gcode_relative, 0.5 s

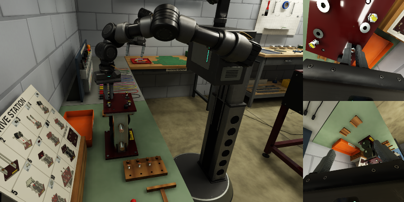R 454 -334 1123, 25 40 -88, -85 53 0, 100. L 652 129 1025, 0 0 -100, 98 22 0, 12. Camera 667 950 1394, -24 -87 -43, -97 24 4

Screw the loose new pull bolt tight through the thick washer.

T1 G91 G1 X0.0 Y-0.1 Z0.0
T2 G91 G1 X4.9 Y-2.4 Z-0.2 A0.0 B0.0 C-61.7 S7.8
